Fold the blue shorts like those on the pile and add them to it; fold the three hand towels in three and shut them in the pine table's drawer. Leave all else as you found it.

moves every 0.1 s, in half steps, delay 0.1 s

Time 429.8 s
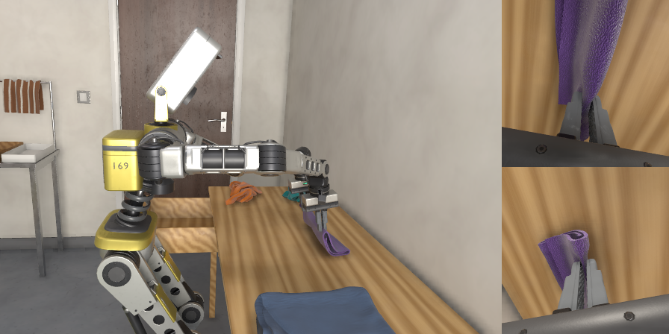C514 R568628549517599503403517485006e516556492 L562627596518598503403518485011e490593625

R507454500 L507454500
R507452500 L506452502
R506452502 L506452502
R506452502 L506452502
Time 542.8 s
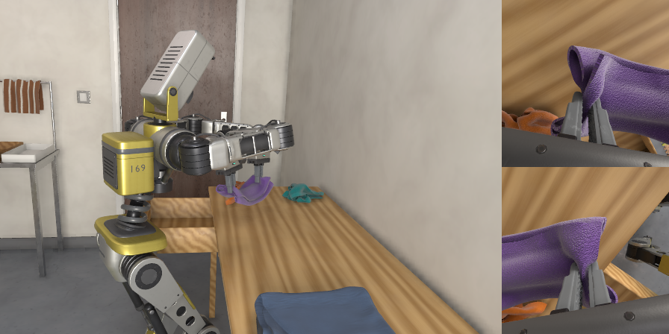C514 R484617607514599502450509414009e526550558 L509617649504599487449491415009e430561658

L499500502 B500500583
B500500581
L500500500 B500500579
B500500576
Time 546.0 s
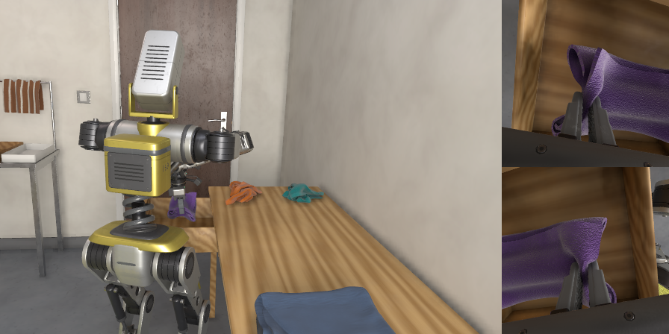C514 R434655633509599510516509402009e494573617 L426655680511599493514491401009e369581638

R498550499498500499500 L498548499502498501500
R498548499 L497548501502498501500
R498548499498498499500 L497550501
R491540499 L491540499503498499500
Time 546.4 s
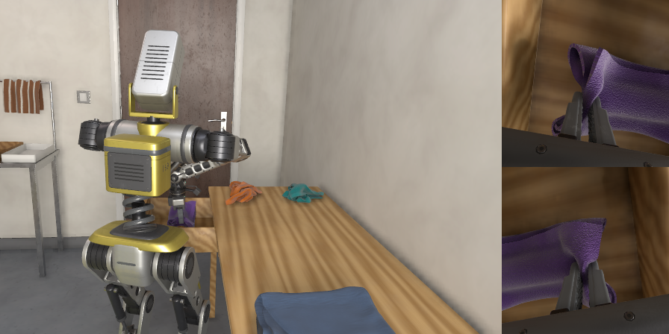C514 R433667633510599509516507402009e491580616 L426667680511599494514492401009e372587636

R483528496 L485526498
R479518496 L478520498
R479518496 L478520498
R479518496 L481518497
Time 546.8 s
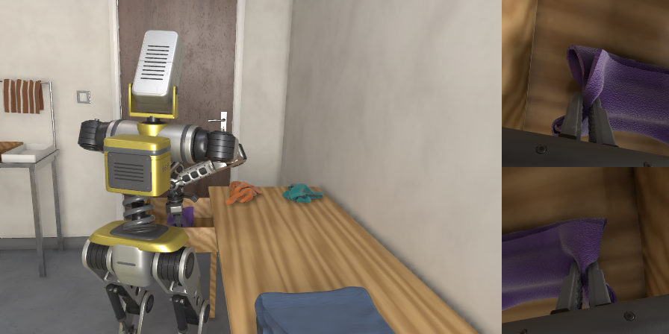C514 R430672632510599509516507402009e486584615 L422672680511599495515493401009e369589635

R479518496 L481518497
R478518498 L478518498e490502501
R478518498 L478518498
R485520498 L484518499
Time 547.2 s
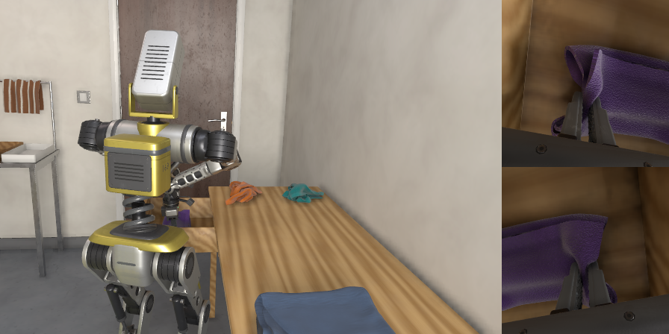C514 R425676631510599509516507402009e481587615 L418676679511599495515493401009e367590635

R492520497497500501500 L491522499502500501500
R497522498 L497522501
R497522501 L498522499502498501500
R497516501498498499500 L497516501
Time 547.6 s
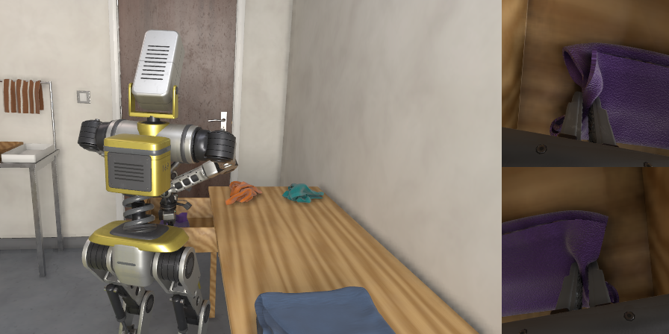C514 R424682631509599508516506401009e479590613 L416681679511599496515494401009e368593634

hold
L500500500
hold
hold
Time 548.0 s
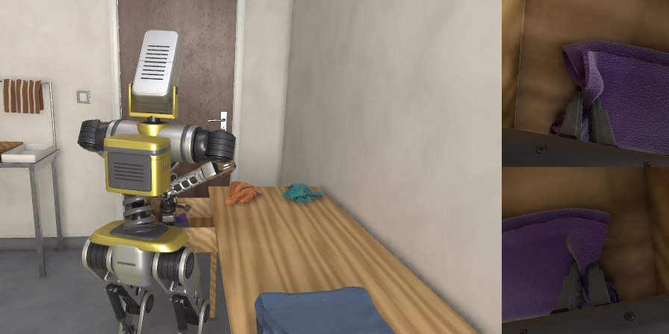C514 R423682631510599507516506401009e478591613 L416682679511599496515494401009e368593634

hold
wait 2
R502500497499500502527 L500500504503500499526
R503498492499502502540 L499500509503500499540
R502496489497500501540 L498498511503500499540
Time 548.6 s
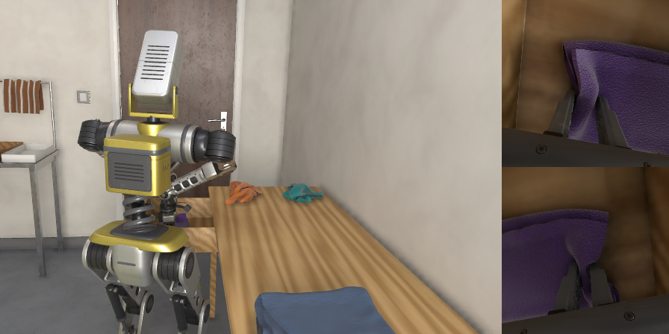C514 R424682630509599507515505401043e479591613 L416682680511599497515495401049e368593634

R502494489496500500537 L499494509504500500530
R501484491 L497482508
R500472496 L500472504
R501466498 L501466503
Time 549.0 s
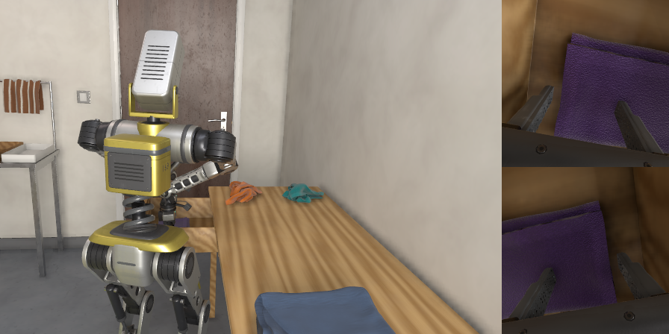C514 R424679629509599505515503401080e481589614 L416678681511599499515498401079e366591634

R501466498 L499466502
R499466497 L499466502
R499464497 L499464502
R492454497 L493454500499500502500
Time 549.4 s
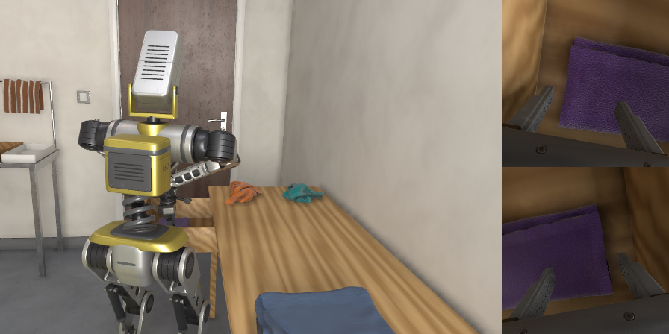C514 R424671628509599505515503401080e483584615 L415671682511599499515498401079e362587636

R485444498499500502500 L486442500e470462510
R482438495 L481438500499500502500e467456510
R483436496499500502500 L481438497e467460507
R483436496501500503500 L481438497498500503500e472466503
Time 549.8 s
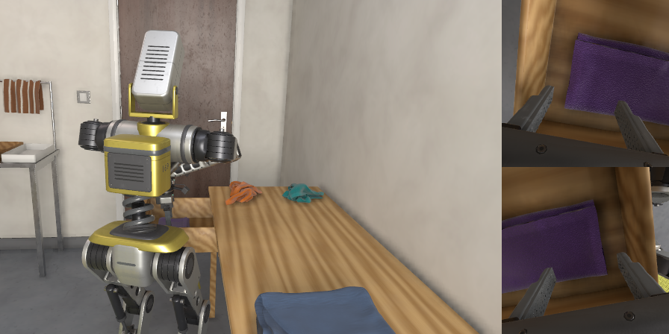C514 R420658627508600504515503401080e483578617 L412658681510600499515497401079e355579637

R483438496 L482436498
R482438495499500502500 L482438498499500502500
R481442497 L482442498499500502500
R489464498499500502500 L489464498
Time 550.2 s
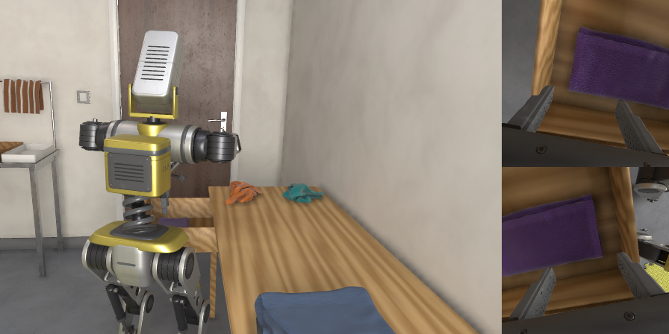C514 R417644627506600505515504401080e483571619 L408645681508600498515497401079e350572637

L498488499
hold
hold
R526480514499512502475 L515468498503500499466
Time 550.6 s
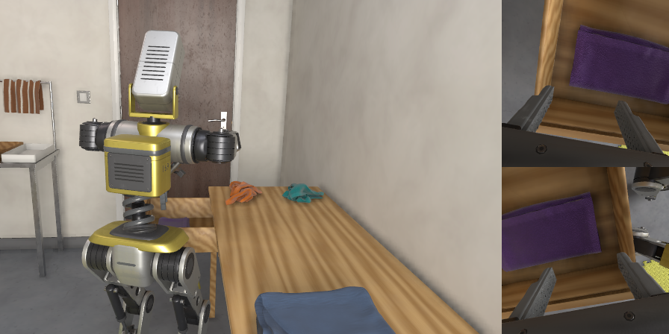C514 R416643626506600504515503401080e483570619 L408643681508600498515497401079e349572637

R553460529499526502500 L534436495
R566452535498532503500e565464494 L542420494504500498500
R565456532496530502500 L540424492e513460506
R564454534496530502500 L539424494504500498500
